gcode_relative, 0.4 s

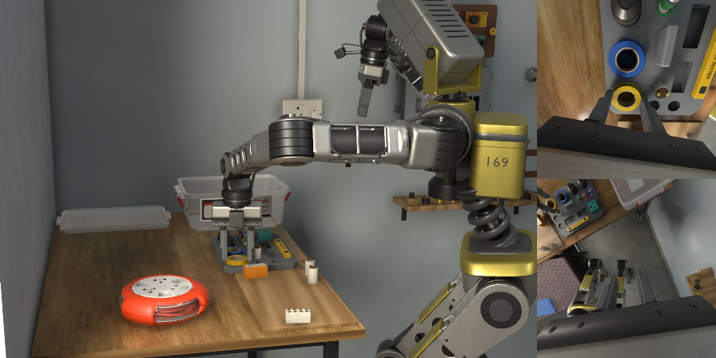R 269 -181 323, 16 5 -99, 26 -96 -1, 30. L 484 171 30, 0 0 -100, -96 -30 0, 46. Base. Camera -58 1747 594, 28 -93 -23, -96 -29 1

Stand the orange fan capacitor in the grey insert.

T2 G91 G1 X-1.0 Y0.1 Z8.4 A0.0 B0.0 C0.0 S61.3
